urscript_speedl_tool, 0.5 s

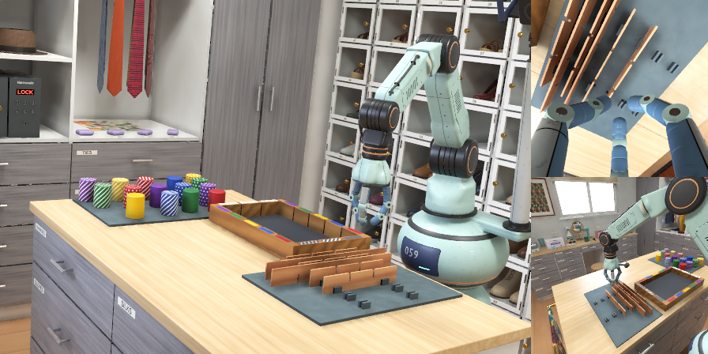R 284 418 1635, 0 100 0, 60 0 -80, 22, tips 0 -19 147, 16 9 147, -16 9 147. Base. Camera 601, 2 20 98, 100 -10 0

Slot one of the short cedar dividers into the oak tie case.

speedl(in_tool([0.000, 0.000, 0.000, 0.00, 0.00, 0.00]), a=5)
rq_move(215)
set_thumb([0.000, 0.000, 0.000])
set_index([0.000, 0.000, 0.000])
set_middle([0.000, 0.000, 0.000])
set_base([0.007, -0.051, 0.000])
